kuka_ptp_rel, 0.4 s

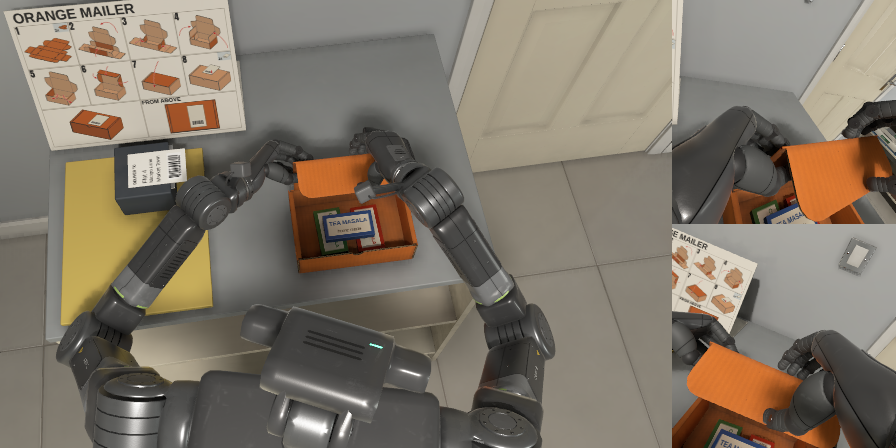R joints 43 19 -33 114 32 -79 40, 508 -23 1023, 16 39 -90, 94 23 27, 50, tips 14 10 124, 21 75 125, 4 76 125, -13 77 122, -28 78 110. L joints 27 32 -28 109 50 -46 65, 517 65 975, 11 -88 -46, -99 -13 1, 3, tips 12 -37 124, 21 -54 124, 4 -55 124, -13 -57 120, -28 -55 109. Torso joints 313. Base. Camera -80 -13 2048, 42 2 -91, 10 -100 2

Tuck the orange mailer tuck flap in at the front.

R: PTP_REL {A1 1.79, A2 -0.48, A3 0.31, A4 -3.20, A5 2.67, A6 -2.61, A7 -0.44}
R: GRIP(26.9)
R: SET_thumb({thumb_x 4.3, thumb_y 24.1, thumb_z -3.2})
R: SET_index({index_x 0.1, index_y -9.9, index_z -1.4})
R: SET_middle({middle_x 0.0, middle_y -5.0, middle_z -0.9})
R: SET_ring({ring_x 0.0, ring_y -2.0, ring_z 0.1})
R: SET_little({little_x -0.2, little_y -4.9, little_z 0.0})
L: GRIP(0.0)
